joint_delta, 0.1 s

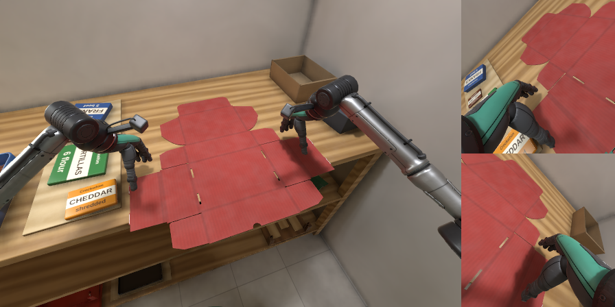R joints 51 33 -42 88 42 -76 12, 587 -166 910, -7 -10 -99, 93 36 -11, 96, tips 15 -12 123, 21 106 124, 3 108 126, -13 107 122, -28 104 102. L joints 19 51 -16 119 45 -87 40, 444 259 912, -22 -12 -97, -97 -9 23, 96, tips 15 12 123, 21 -106 124, 5 -106 126, -13 -107 122, -28 -104 102. Torso joints 290. Base. Head 3 43. Camera 117 4 1344, 68 3 -73, 5 -100 0

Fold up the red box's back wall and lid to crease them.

R461518506593487485557500t500500500i500500500m501499500r500500500l500500500 L529475557399636478475500t500500500i500500500m499500500 B500500500
